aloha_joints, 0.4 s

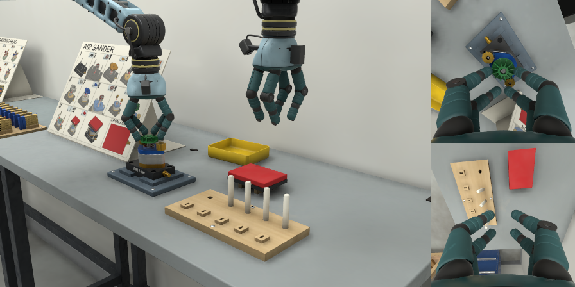R joints 88 68 -110 102 -96 69 -141, 445 -339 1068, -1 0 -100, 100 -6 -1, 26, tips 18 -21 131, 19 21 131, -19 21 131, -19 -21 131. L joints 74 7 -111 85 -104 65 -134, 386 -35 984, -2 -2 -100, -79 62 0, 34, tips 19 25 131, 19 -25 131, -19 -10 127, -19 10 127. Torso joints 930. Base. Camera -198 -835 1258, 67 68 -29, 71 -70 -1
[1.294, 0.123, -1.938, 1.489, -1.818, 1.141, -2.339, 0.30, 0.019, 0.025, 0.131, 0.019, -0.025, 0.131, -0.019, -0.010, 0.127, -0.019, 0.010, 0.127, 1.534, 1.181, -1.924, 1.786, -1.671, 1.203, -2.453, 0.23, 0.018, -0.021, 0.131, 0.019, 0.021, 0.131, -0.019, 0.021, 0.131, -0.019, -0.021, 0.131, 0.930, 0.000, 0.000, 0.000]

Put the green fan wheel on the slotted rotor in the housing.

[1.286, 0.117, -1.940, 1.474, -1.819, 1.134, -2.346, 0.17, 0.019, 0.014, 0.128, 0.018, -0.008, 0.126, -0.019, -0.010, 0.127, -0.019, 0.012, 0.127, 1.533, 1.178, -1.923, 1.779, -1.668, 1.202, -2.457, 0.23, 0.018, -0.021, 0.132, 0.019, 0.021, 0.131, -0.019, 0.021, 0.131, -0.019, -0.020, 0.131, 0.930, 0.000, 0.000, 0.000]
